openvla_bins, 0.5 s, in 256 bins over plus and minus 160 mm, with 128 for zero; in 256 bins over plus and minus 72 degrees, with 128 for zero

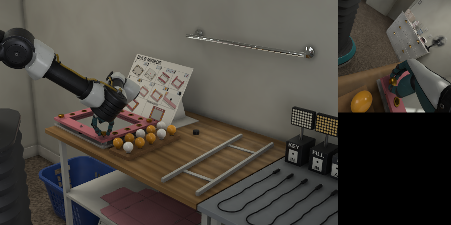R -270 80 1900, -5 88 47, -99 -10 9, 18, tips 14 28 125, 24 61 125, 5 63 125, -11 43 56, -22 42 51. Base. Camera 779, -1 -94 -34

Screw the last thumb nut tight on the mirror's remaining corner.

128 129 129 128 128 128 10 128 128 128 128 128 128 128 128 128 128 128 128 128 128 128 128 128 128
